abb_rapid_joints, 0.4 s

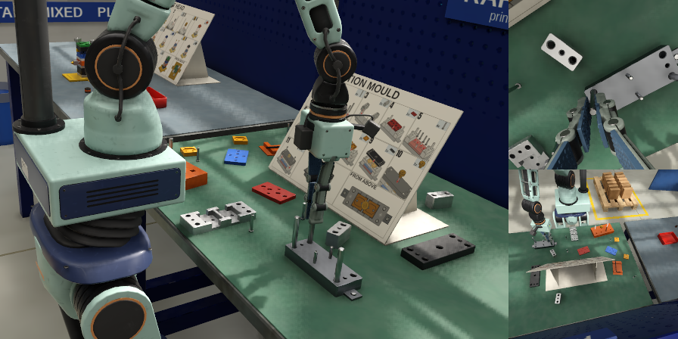R joints 27 21 -4 133 3 27 -19, 328 -176 88, 0 0 -100, -25 -97 0, 9. Torso joints 431. Base. Camera -287 -876 548, 52 76 -39, 84 -53 8
MoveAbsJ [27.2,20.9,-3.8,132.7,3.4,26.6,-19.4], vmax, fine, tool0;
g_MoveTo 8.8;
Set_torso [430.6];
Set_base [0.0,0.0,0.0];

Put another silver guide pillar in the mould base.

MoveAbsJ [27.6,22.7,-3.5,132.8,3.8,24.8,-19.9], vmax, fine, tool0;
g_MoveTo 0.0;
